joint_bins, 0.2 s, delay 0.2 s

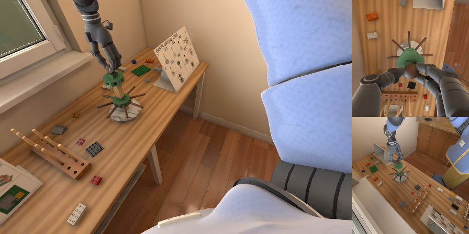R joints 126 12 -126 89 -63 36 -54, 825 -11 308, -2 0 -100, -79 -61 1, 25, tips 0 -25 176, 15 23 178, -15 23 177. Torso joints 587. Base. Camera 127 -34 689, 59 -26 -76, -40 -91 0

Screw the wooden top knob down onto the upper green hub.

121 132 140 127 117 121 202 18 128 128 128 128 128 128 128 128 128 129 128 128 128
